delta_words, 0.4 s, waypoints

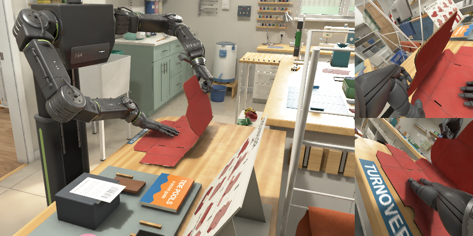R -76 561 1258, 19 98 6, 97 -20 12, 40, tips 57 75 72, 29 123 78, 5 132 81, -19 125 78, -42 104 69. L 103 372 1328, -18 97 -15, -74 -4 67, 29, tips 13 -10 91, 14 -64 90, 5 -37 64, -8 -34 55, -18 -33 50. Base. Camera 535, 1 34 94, 100 -2 0

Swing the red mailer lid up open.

R left 1 down 13 near 3 tipnear 2 cw 1 tipleft 2 open 9t497491511i500499500m499497503r500499501l501500501 L left 60 down 20 away 25 tipnear 2 cw 8 tipright 6 open 1t500500500i500499500m500500499r500500500l500500500 B500500500
